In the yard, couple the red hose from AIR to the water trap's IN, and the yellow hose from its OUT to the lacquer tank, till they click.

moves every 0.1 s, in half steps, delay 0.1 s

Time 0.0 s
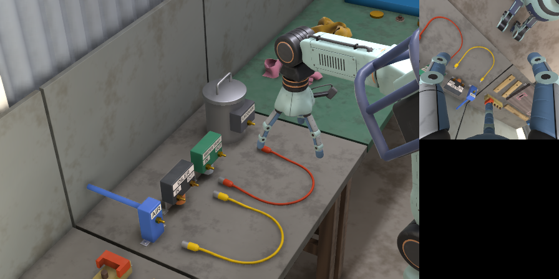C537 R541748573500600500470500405142t500418647i571541647m429541647e602681511

hold
B500499499
B502495497
B503489494
B505483490
B506478487
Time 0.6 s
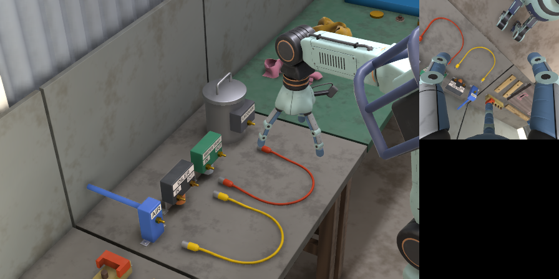C537 R542748576500600500469500405142t500418647i571541647m429541647e602681513

B508475485
B509472483
B509468482
B510466480
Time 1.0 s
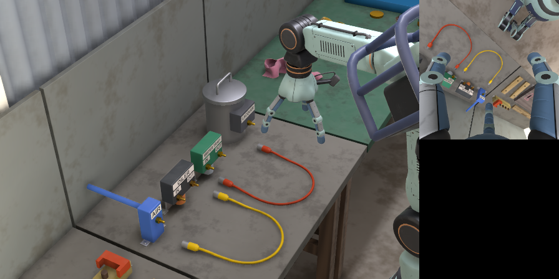C537 R545748590500600500465500406142t500418647i571541647m429541647e602681525

B510465479
B510464479
B510464479
B510465480
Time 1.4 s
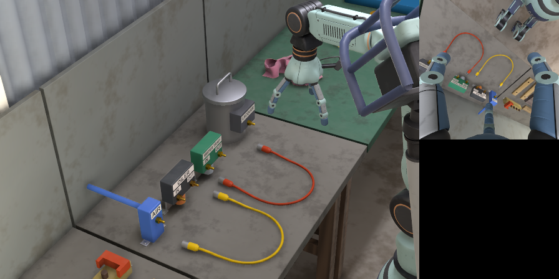C537 R550748610500600500459500409142t500418647i571541647m429541647e603681541

B510467480
B509470482
B508473484
B506477487
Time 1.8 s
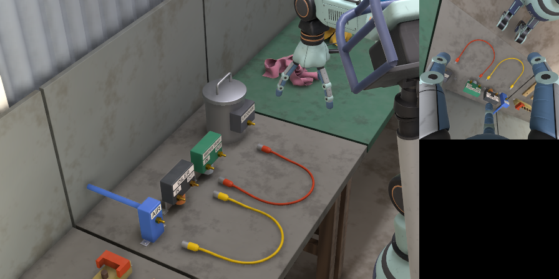C537 R557749628500600500453500412142t500418647i571541647m429541647e606681556

B505482489
B504487492
B503492495
hold
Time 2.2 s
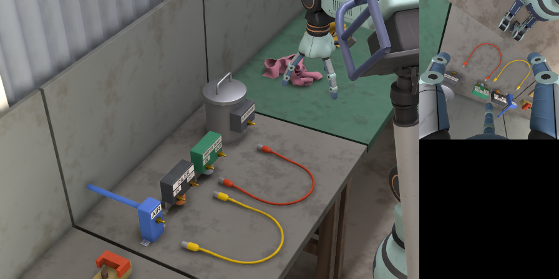C537 R561749639499600500450500413142t500418647i571541647m429541647e607681565

hold
hold
hold
hold
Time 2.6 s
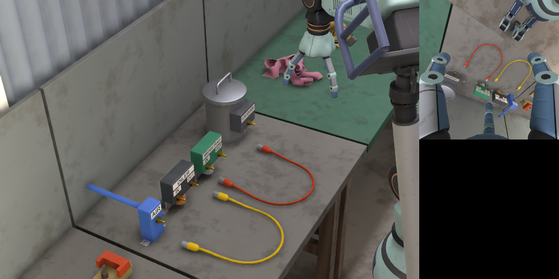C537 R562748639500600500450500413142t500418647i571541647m429541647e607681565

R500502500
R500512500e498512500
R500528500e496528499
R500542500e494540499
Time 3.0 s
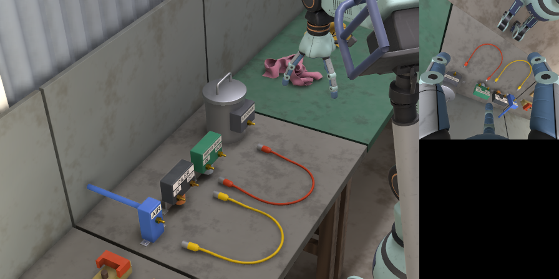C537 R562750639500600500450500413142t500418647i571541647m429541647e607682565

R498550501e494544501
R498554501e494544501
R500542500e495542497
R500536498e495542495
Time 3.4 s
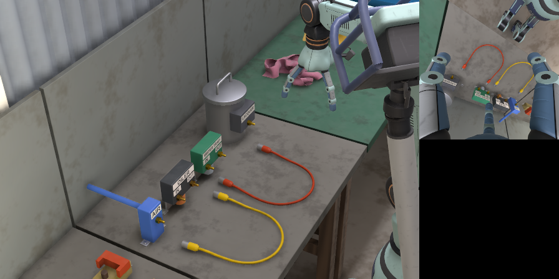C537 R561760640500600500450500413142t500418647i571541647m429541647e606691565

R502526499e493542494
Re495532495
hold
hold
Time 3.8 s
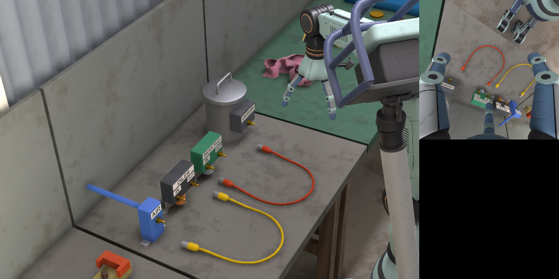C537 R562766639499600500450500413142t500418647i571541647m429541647e605700564

hold
hold
R488508499t500504500i496498500m504498500
R473516500502498499500t500512500i490494500m510494500
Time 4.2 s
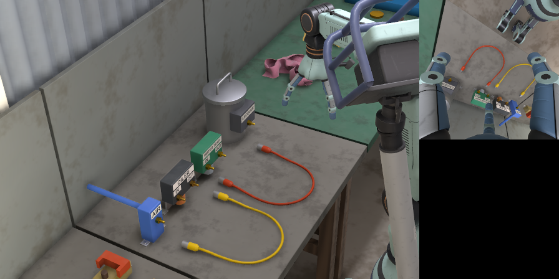C537 R562766639499600500450500413142t500418647i571541647m429541647e605700564

R453528499503494497500i490494500m510494500
R431540497502494499500t500510499i491495499m509495499
R412550499502494499500t500507500i491495500m509495500
R402556498505492497500t500506500i490495500m510495500
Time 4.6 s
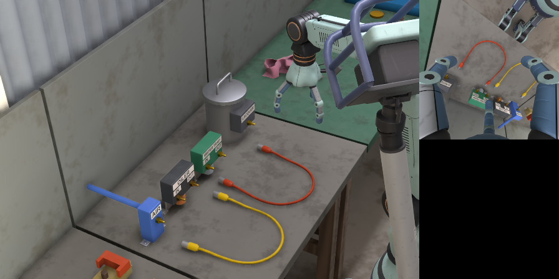C537 R552772639501600502453502412123t500430647i560535647m440535647e603700569

R395560499507490498500t500505500i490494500m510494500
R396560497504492499500t500506500i490494500m510494500
R398560497504492499500t500507500i490494500m510494500
R400564498505492497500t500508500i490494500m510494500
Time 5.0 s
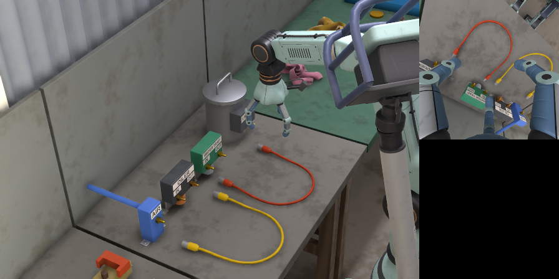C537 R530784638504600505458506409101t500438647i549528647m451528647e592704581

R405572499506492499500t500508500i490494500m510494500
R416584500506490499500t500509500i490494500m510494500
R430596499506490499500t500509500i496498500m504498500
R443602498504492499500t500508500i495497500m505497500
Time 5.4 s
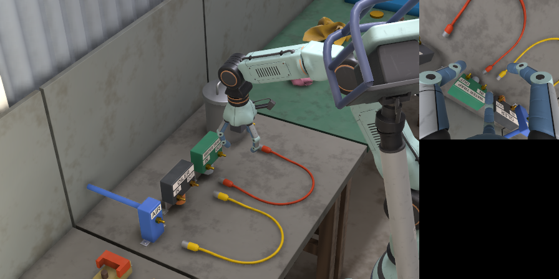C537 R509800638506599509465511407077t500447647i537522647m463522647e576712589

R457598500504494499500t500512500
R471586501504494499500t500503500i495497499m505497499
R482560500504494501500t500513497i481489494m519489494
R488538499502496500500t500503499i497498499m504498499
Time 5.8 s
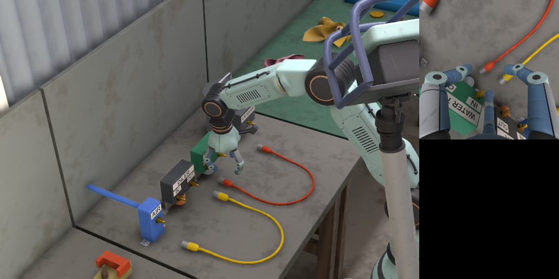C537 R499821638508599513470515406062t500459647i533519647m467519647e564721594

R496518501t500515497i486492495m515492495
Rt500499502i509505503m491505503
hold
Rt500494502m489506503
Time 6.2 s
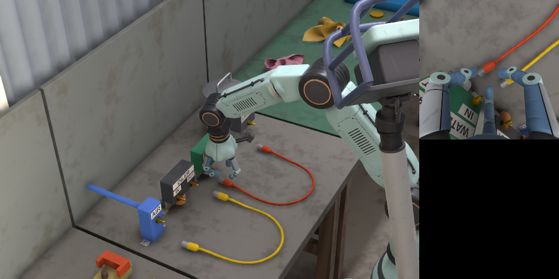C537 R498826638507599514472515405038t500469645i522512643m479512644e561723594

Ri505503501
hold
hold
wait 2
R502516500t500506500i495497500m504498500
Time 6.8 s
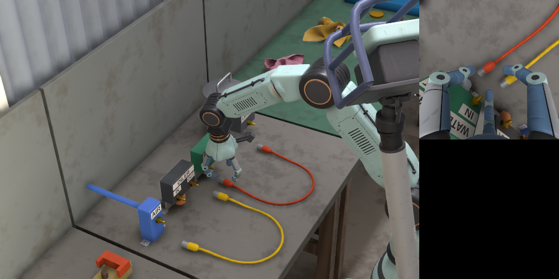C537 R498826638507599514472515405058t500463647i532518647m468518647e562723594

R505532503
R507540506t500506500m504498500
R507540506t500506500i495497500m504497500
R505534503t500506500i495497500m504497500
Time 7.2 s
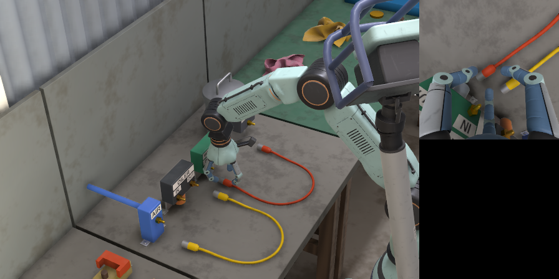C537 R499832638507599514472515405048t500469647i528516647m472517647e560725596

R503524503t500506500m504497500
R500514502t500506500i495498500m504498500
R500510502t500506500i499500500m504498500
R498510501t500506500m504498500
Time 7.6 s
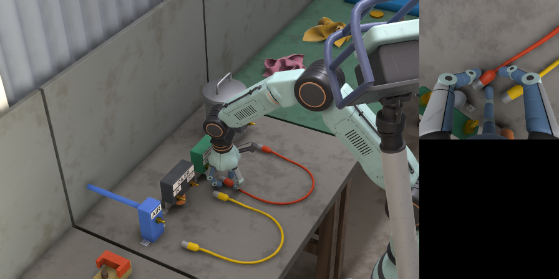C537 R499836639507599514471515405038t500476647i525513646m476514647e559726597

R498510501t500506500m504498500
Rt500501500i500502501m504498500
Ri500502501m504498500
Rm504498500
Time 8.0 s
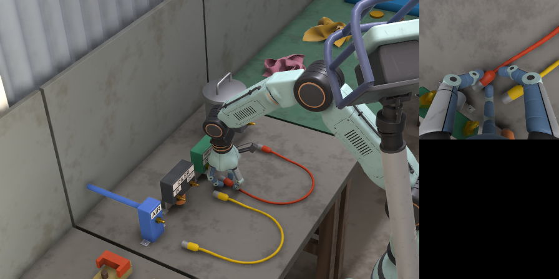C537 R499837639508599514471515405032t500480648i525513646m480511647e558727597

Rm504498500
Ri500502501m504497500
Rm505497500
Rt500507497i493498498m507496496
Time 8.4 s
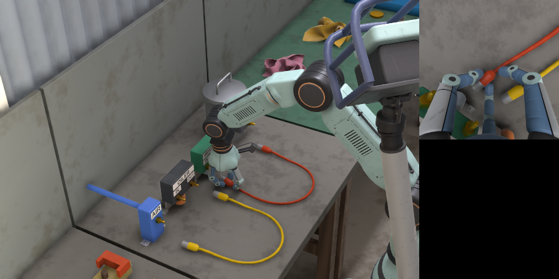C537 R499837639508599514471515405029t500479647i526513646m484509647e558727597

Rt500520491i478489491m522488486
Rt500530483i466482480m533481473
Rt500531480i463480475m535479469
Ri465481476m533478470
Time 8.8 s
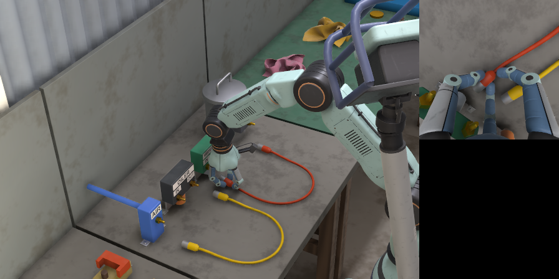C537 R499837639508599514471515405018t500484646i517509643m490512645e558727597

Rt500529481i471484479
hold
hold
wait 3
R505496495
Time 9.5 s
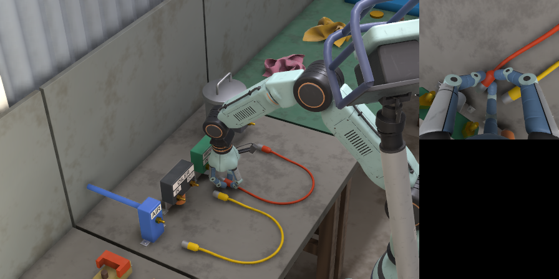C537 R499837639507599514471515405018t500485645i517509643m491512645e558727597

R507484487
R510466469500500498500t500526484i473486482m528476475
R508452452499500496500t500521489i479490488m521480482
R490454432497502495500t500520489m520480483
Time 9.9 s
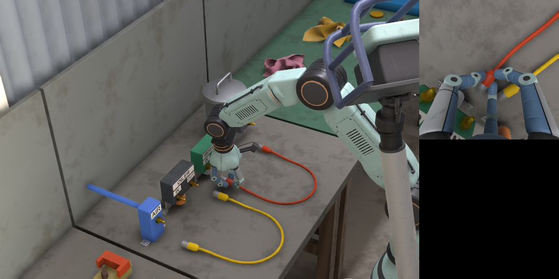C537 R501834636508599514471516405018t500485645i518508643m492513644e561724595

R471464417498502493500
R456478413496502491500t500524486i476489485m523478479
R447488413494504490500t500526484i472487482m526476476
R445496414494504492500t500529482i470485479m529475472
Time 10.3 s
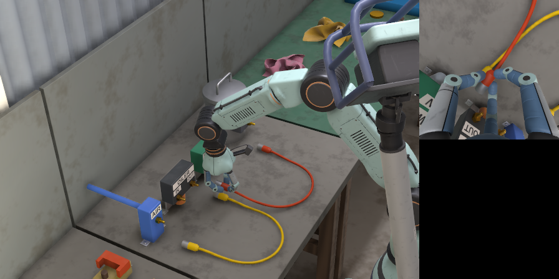C537 R496825619513598512471515406018t500484645i518508643m492513644e560722588

R443498414494502492500i470485478
R443498414494502492500
R445498414494504490500i468487477m525473473
R445498414496504493500i466488477m522472475
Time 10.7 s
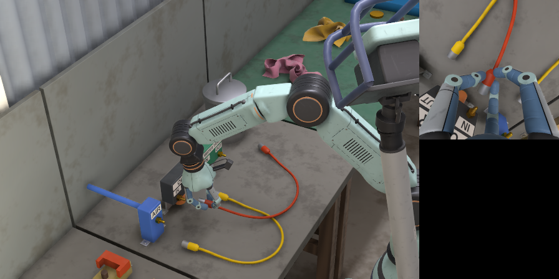C537 R484824599520598508470514406018t500485645i520505644m497515643e550729583

R443498414496502493500
R447498423496502493500i465490477m519471477
R452500437495502495500
R464500460495502497500
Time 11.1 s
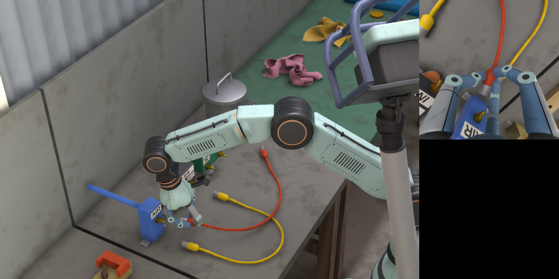C537 R472824581526596505469513406018t500485645i521504644m499515642e539741575

R478500482497502497500i464491476
R487500495t501528482m518470477
hold
hold
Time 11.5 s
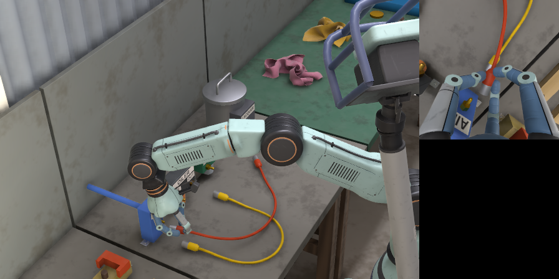C537 R466824575529596502468512406018t500485645i520505644m499515643e534749573

hold
Rt501528482i464492476m518469477
hold
hold
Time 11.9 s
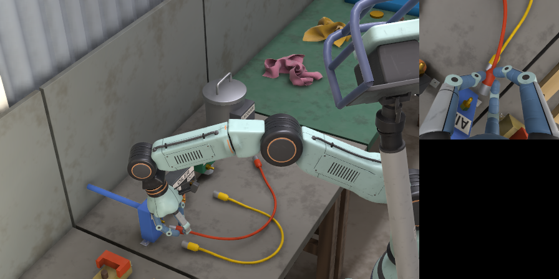C537 R466824575528596502468512406018t500485645i520505644m498515643e534749573

R509502506500502500500t501528481m518468476
R520506517500504500500t501528482
R537516534500506500500t501528482
R551528545500506500500t501528482
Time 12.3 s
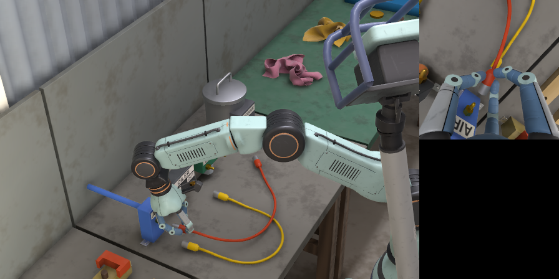C537 R469825578528596502466512407017t500485645i519506644m497514643e536747574

R549542543498506500500t501528481m519468475
R540552537500506500500t502528481
R525546523500504498500t502528481
R510530509t502528482i468488477m523469473
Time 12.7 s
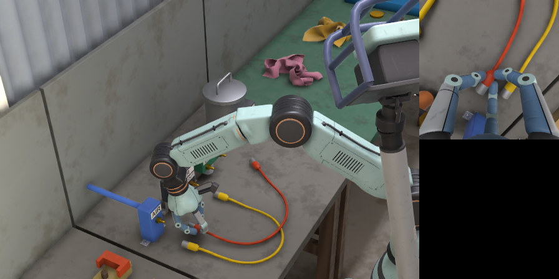C537 R479835587529596500462511408016t500485645i516509644m493513645e540740579

R504516501t501526483i472488480m523470475
Rt501521488i479491487m517474482
Rt501522487i478490486m518474481
Rt501525485i475488483m522473478
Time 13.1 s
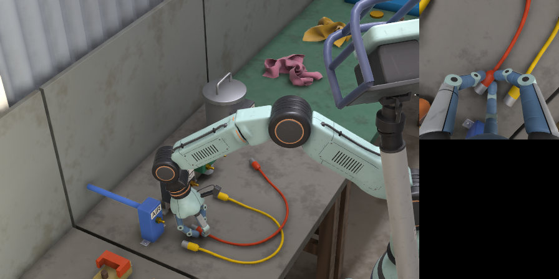C537 R480837587529596500462511408017t500484645i516509644m492512645e540741580

Rt501521489i480490487m522480482
R500504500t500507497i493496497m507492496
Rt500499500i501501500m499500500
Rt500497500i503502500m497501500
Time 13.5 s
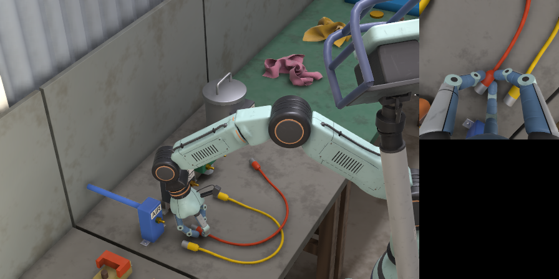C537 R480837587529596500462511408018t500484646i516509644m492513645e540741580

Rt500495500i504503500m495502500
R502500500501500506500t500482500i516510502m480507500
R502496499503500513500t500480500i517510503m477508501
R502490499505498520500t500486500i510506502m477508501
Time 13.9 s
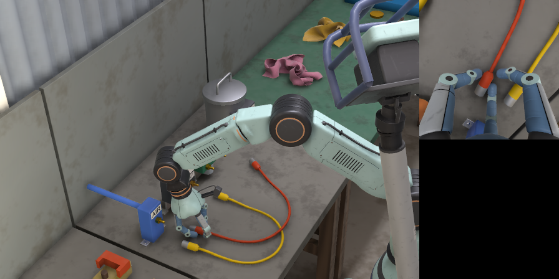C537 R480837587526597500462511408037t500472646i524514645m483516645e541740580

R503488497506498526500t500496500i502501501m481504500
R503488497507498531500t500502500m492500500
R505488497507498531500m502497501
R504488499507498531500m506497501
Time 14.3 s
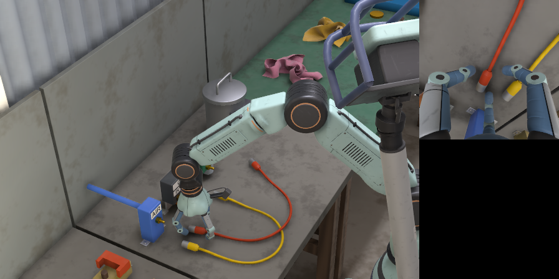C537 R480835587506600505461507408060t500464646i530517646m463521645e549729579

R502488499505498528500m506497501
R502490499505498522500
R502494499502498515500
hold
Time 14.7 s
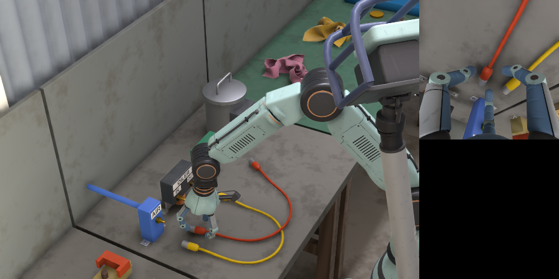C537 R480833587487599509461504408054t500465646i530517646m469518647e558721578

R500498500501500502500
hold
R500500500
R500502502498498500500t500504500i496498500m504498500
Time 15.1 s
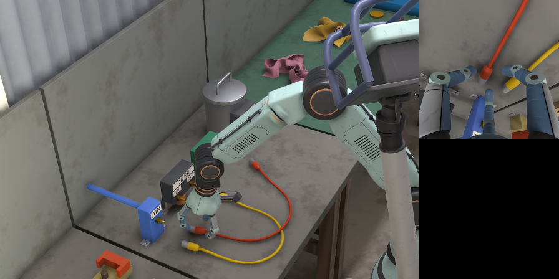C537 R480833587485598510461503408054t500465646i530517646m469517647e559720578

R499508504498482500500
R497512505500468500500i496498500m504498500
R497516505500466500500t500504500i496498500m504498500
R497516503500472500500i496498500m504498500
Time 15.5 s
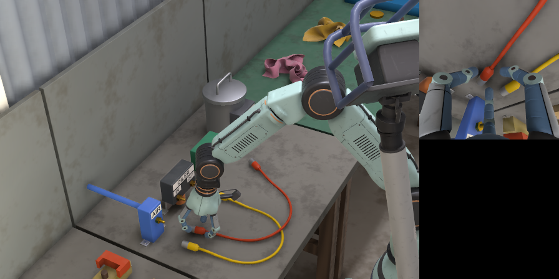C537 R479834587484598507476503403046t500469646i526515646m473515647e559720579

R500512502500484500500t500504500i496498500m504497500
R500508502t500504500i496498500m504497500
R500506500i496498500m504497500
R500506500t500504500i496498500m505498500
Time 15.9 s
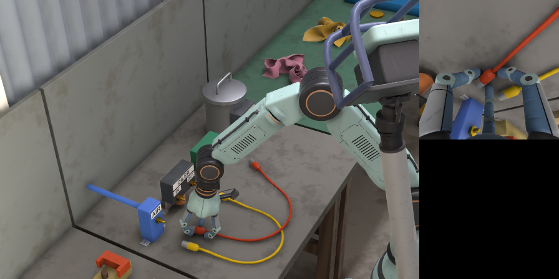C537 R479837588483598505487503401036t500474646i522513646m478513647e558721580

Rt500504500i496498500m505498500
R500504500i496498501m505498500
Rt500504501i497498501m504497500
Rt500504501i497498501m504497500
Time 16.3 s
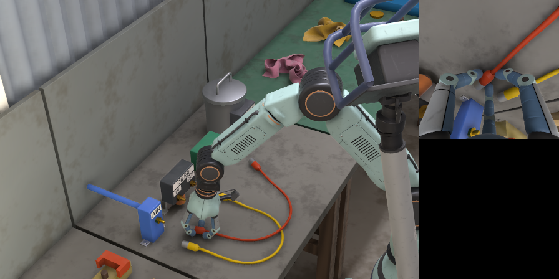C537 R479838588483598505486503401026t500478646i517510646m483510647e557722580

Rt500499500i501500500m505497500
Rt500506497i493495496m508495496
Rt500518490i478487486m522487485
Rt500529483i467481474m532481473
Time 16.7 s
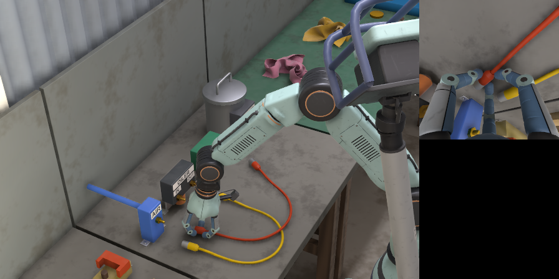C537 R479838588483598505486503401022t500479646i516509646m486509647e557722580

Rt500531481i466480471m534480469
Rt500525486i473483479m528483478
Rt500521489i478485484m523486483
hold
hold
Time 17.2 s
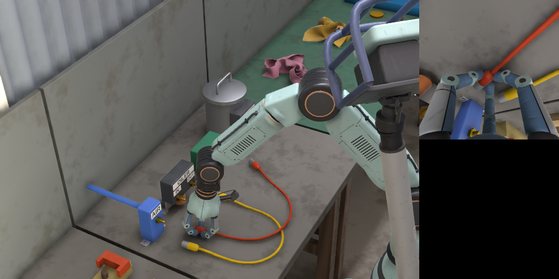C537 R479838588483598505486503401017t500480646i512509644m488508645e557722580

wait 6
R500490500
R499480498
R494464490500506500500
R488450483500514500500
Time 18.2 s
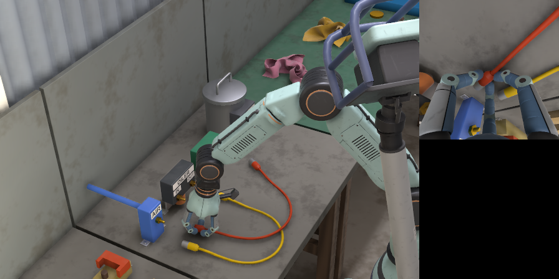C537 R479836588483598505486503401017t500480646i512509644m488508645e558721579

R478448466500520500500t500524487i474483480m526483480
R466458453500522500500t500527485i471482477m529482476
R459474449500520502500t500530482i468480473m531480472
R460486455501516502500
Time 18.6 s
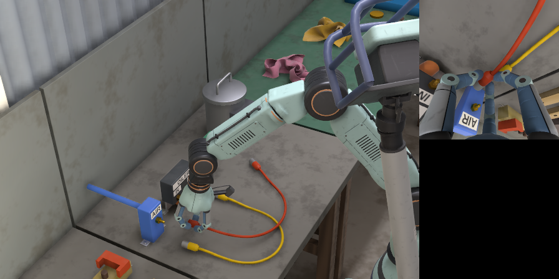C537 R474825581484598507473503404017t500480646i512509644m489508645e559720576

R468494471500512500500i469480473
R478498488500508500500
R488500497
hold
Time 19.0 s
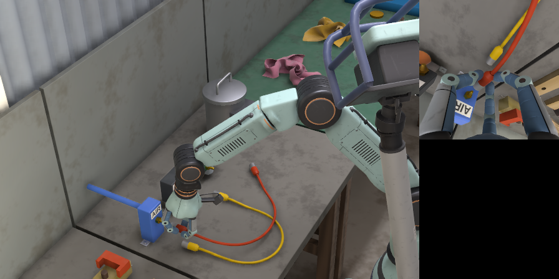C537 R467824574484598509464503407016t500480645i511509644m489508645e555723573

hold
hold
R495498505500502500500
R488496507
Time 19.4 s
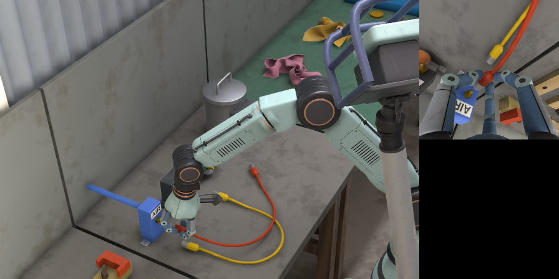C537 R467824574484598509464503407016t500480645i511509644m489508645e554723573

R485496509
R487496509500502500500
R488498507
R486500507
